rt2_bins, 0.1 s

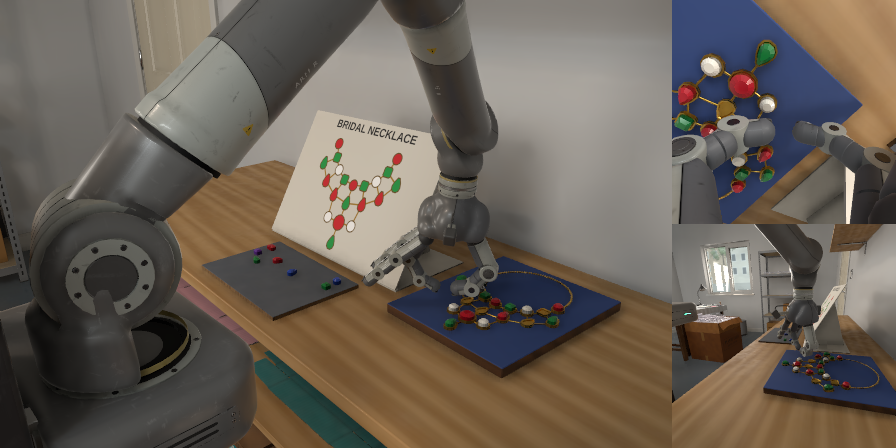R 617 60 849, -3 7 -100, -53 84 7, 16, tips 0 -21 158, 30 125 157, 0 18 160, -30 124 157. Camera -102 -517 1324, 60 71 -36, 76 -65 -3

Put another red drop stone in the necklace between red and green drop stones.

0 119 149 129 128 128 145 228 128 128 128 128 128 128 128 128 128 128 128 128
